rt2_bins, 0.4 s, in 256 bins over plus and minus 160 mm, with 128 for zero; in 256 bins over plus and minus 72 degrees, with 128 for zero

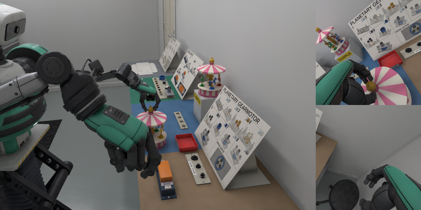R 498 -401 1210, -1 -1 -100, 98 -18 -1, 34, tips 15 22 124, 24 72 126, 6 71 125, -10 40 66, -21 39 60. L 494 283 999, 2 0 -100, -95 -30 -1, 27, tips 15 -26 124, 24 -68 125, 6 -68 125, -10 -40 65, -21 -39 60. Base. Camera 561 -768 1512, -3 90 -43, 100 1 -4

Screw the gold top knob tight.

0 128 128 128 128 128 128 164 128 128 128 128 128 128 128 128 128 128 128 128 128 128 128 128 128 129 127 128 164 209 128 125 128 128 133 128 128 130 128 128 128 128 128 128 128 128 128 128
